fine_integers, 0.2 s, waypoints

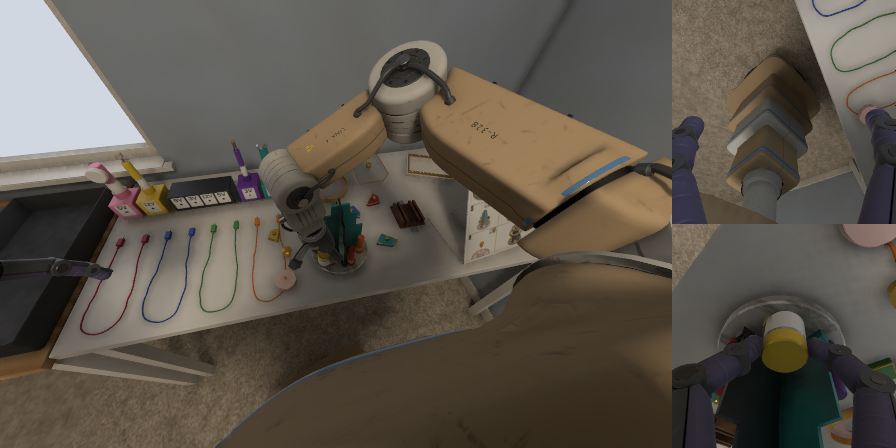R 375 -157 82, 10 -19 -98, 88 48 -1, 31, tips 0 -24 146, 0 24 146. L 309 230 321, 0 0 -100, 76 -65 0, 126, tips 0 75 146, 0 -74 147. Base. Head -29 52. Camera 86 -34 609, 54 -30 -79, -48 -88 0
37487,-15659,8169,15114,25392,-1714,3086,0,-2352,14576,0,2394,14626,30922,23014,32101,28506,13202,-14,12610,0,7452,14604,0,-7404,14656,0,0,0,-4988,9010

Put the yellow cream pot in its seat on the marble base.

37650,-16120,7806,15066,25364,-1623,1610,0,-1061,14181,0,564,13979,30922,22966,32113,28506,13202,-10,12610,0,7458,14600,0,-7410,14652,-14,4,-2,-4983,9010
